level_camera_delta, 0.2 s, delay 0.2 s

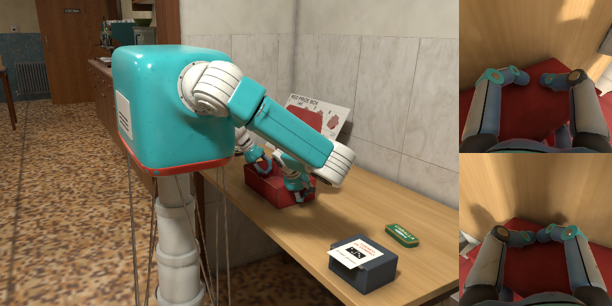R 253 573 1159, 37 84 39, -91 23 34, 11, tips 0 -8 117, 11 0 117, 0 16 118, -16 0 119. L 149 568 1371, 60 80 2, 30 -24 92, 10, tips 0 16 119, 19 0 118, 0 -8 119, -8 0 119. Base. Camera 607, 0 34 94, 100 1 0

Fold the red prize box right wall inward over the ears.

R500513495509492496503t500497500i502500501m500502500r498500500 L500510511500500498503t500503500i502500500m500498500r498500500
